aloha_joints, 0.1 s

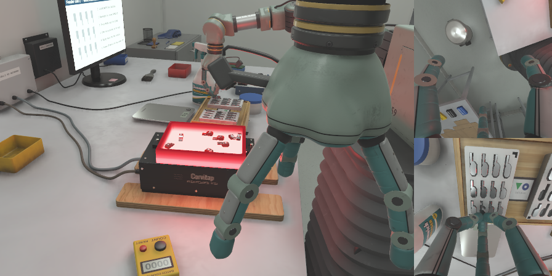R joints 111 63 -125 67 -102 94 97, 503 -557 122, 0 1 -100, 58 81 1, 0, tips 0 -9 146, 6 5 147, -5 2 146. L joints 135 65 -110 105 -117 135 -101, 399 389 327, 0 0 -100, 0 -100 0, 142, tips 0 82 147, 71 -41 147, -71 -41 147. Torso joints 311. Base. Camera 477 626 517, 4 -89 -45, -100 -5 2
[2.364, 1.135, -1.921, 1.826, -2.037, 2.350, -1.755, 1.00, 0.000, 0.082, 0.147, 0.071, -0.041, 0.147, -0.071, -0.041, 0.147, 1.932, 1.092, -2.180, 1.165, -1.784, 1.641, 1.697, 0.00, 0.000, -0.009, 0.146, 0.006, 0.005, 0.147, -0.005, 0.002, 0.146, 0.311, 0.000, 0.000, 0.000]

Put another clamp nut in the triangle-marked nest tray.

[2.364, 1.135, -1.921, 1.826, -2.037, 2.350, -1.755, 1.00, 0.000, 0.082, 0.147, 0.071, -0.041, 0.147, -0.071, -0.041, 0.147, 1.921, 1.092, -2.177, 1.165, -1.780, 1.630, 1.701, 0.00, 0.000, 0.002, 0.141, -0.009, -0.005, 0.137, 0.009, -0.005, 0.137, 0.311, 0.000, 0.000, 0.000]
